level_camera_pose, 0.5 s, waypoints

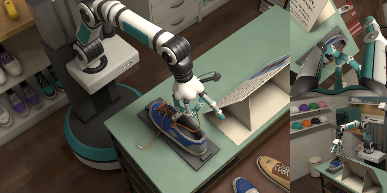R 94 913 575, 24 93 -28, -76 0 -65, 2, tips 0 -9 133, 93 -30 143, 6 6 133, -6 8 135, -102 -33 139. Base. Camera 1114, -7 81 58, 100 8 0
R524728394524593472424500435002t500500500i500500500m500500500r500500500l500500500 B500500500

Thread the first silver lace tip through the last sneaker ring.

R524732400524593473421502439000t500504497m497497497r504495496
